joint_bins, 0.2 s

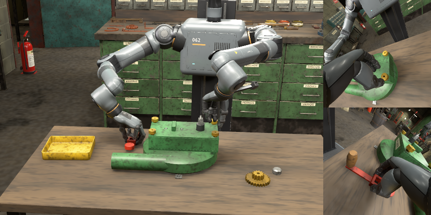R joints 30 60 -28 95 102 -84 -67, 516 -267 21, -8 -1 -100, -9 100 0, 27, tips 18 25 123, 25 68 125, 6 68 124, -14 43 56. L joints 93 28 -77 43 132 -104 -106, 616 68 179, 1 0 -100, 81 59 0, 32, tips 17 -22 124, 26 -71 125, 6 -71 124, -13 -40 66. Torso joints 581. Base. Camera 1935 142 763, -91 -18 -38, -20 98 0

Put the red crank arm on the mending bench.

128 127 127 127 127 129 127 32 128 128 128 128 128 128 128 128 128 128 128 128 128 128 128 128 128 128 128 85 128 128 128 128 128 128 128 128 128 128 128 128 128 128 128 128
